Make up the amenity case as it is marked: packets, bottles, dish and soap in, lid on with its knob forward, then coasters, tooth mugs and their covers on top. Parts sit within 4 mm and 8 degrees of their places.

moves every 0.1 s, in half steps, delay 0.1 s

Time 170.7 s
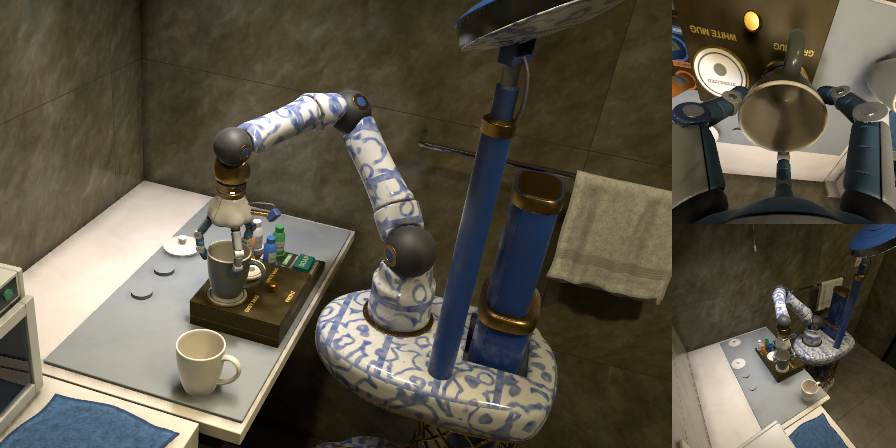C529 R467705565500600500440500420082t500449647i543523647m459523646e525640622

R500498502
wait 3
R500500500t500509499i487493498m513494498
Rt500499500i500500501m500500501
Ri501500500m499500500
Rt500498500i501501500m499501500
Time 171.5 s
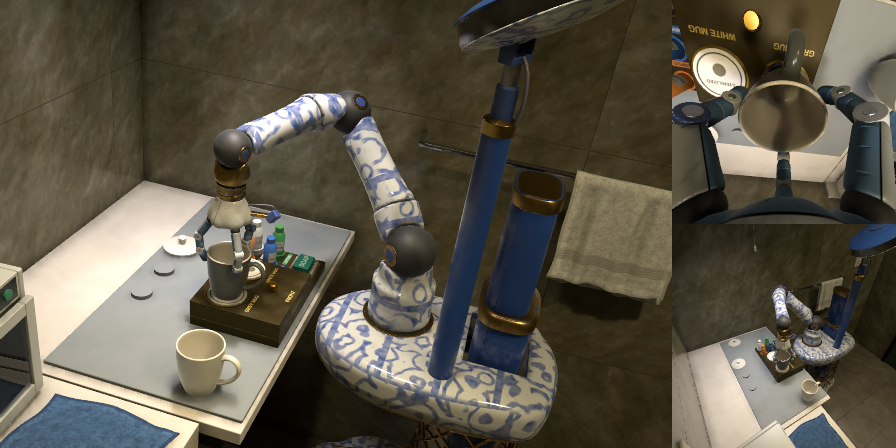C529 R467706565500600500440500420084t500448647i544524647m458523647e525640622

Rt500498500i501501500m499501500
Rt500497500i502501500m498501500
Rt500494500i506504500m492505500
Rt500496500m493504500
hold
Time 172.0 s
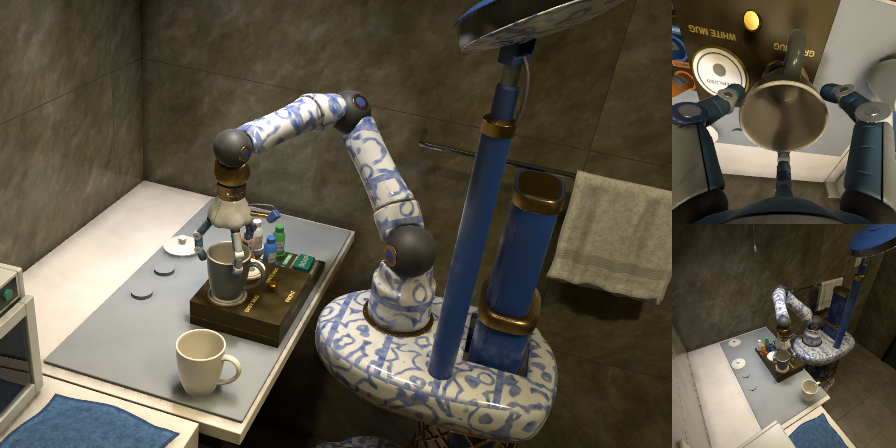C529 R467706565500600500440500420096t500442647i549527647m452527647e525640622

Ri501502500
R500490500
R500474500
R506454494
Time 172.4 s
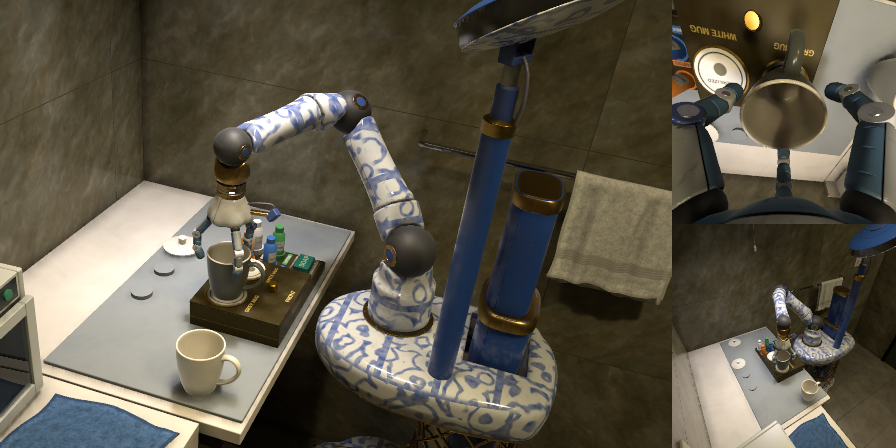C529 R467704565500600500440500420101t500442647i551529647m449529647e525639622

R517436487e513482489
R538440472t500496500i503502500m497502500e519478489
R565462454e527474488
R578486443e527476488
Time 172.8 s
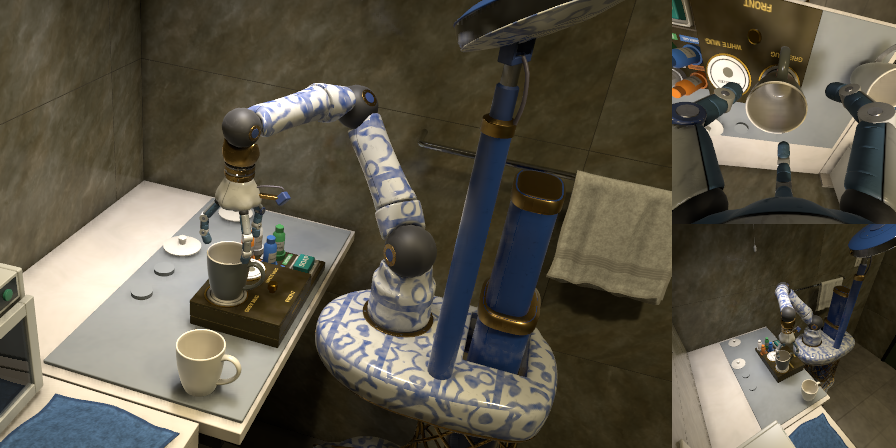C529 R473692561500600500440500420104t500440647i552530647m448529647e528636620

R576502445e523482489
R559514460e514488495
R533522478498500500500e504496500
R513520491e498502502
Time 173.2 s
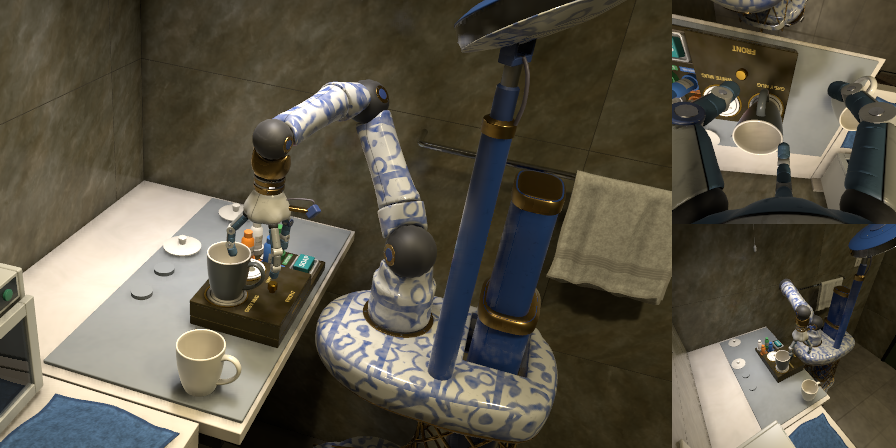C529 R487693550499600500440500420107t500438647i553531647m447530647e533631617

hold
hold
R500500500
hold
Re515484489
